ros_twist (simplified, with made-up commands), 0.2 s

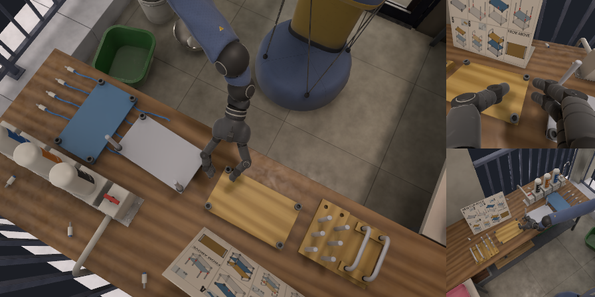R 954 -19 120, 77 19 -61, 24 -97 -1, 43, tips 0 -33 176, 15 32 178, -15 32 178. Base. Camera 1143 89 1112, -25 -14 -96, -48 88 0

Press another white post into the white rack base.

twist: {linear: {x: -0.087, y: 0.226, z: -0.009}, angular: {x: -0.04, y: 0.17, z: 0.18}}
gripper: {position: 0.044}
thumb: {thumb_x: 0.000, thumb_y: 0.000, thumb_z: 0.000}
index: {index_x: 0.000, index_y: 0.000, index_z: 0.000}
middle: {middle_x: 0.000, middle_y: 0.000, middle_z: 0.000}
cmd_vel: {linear: {x: 0.000, y: 0.000}, angular: {z: 0.00}}
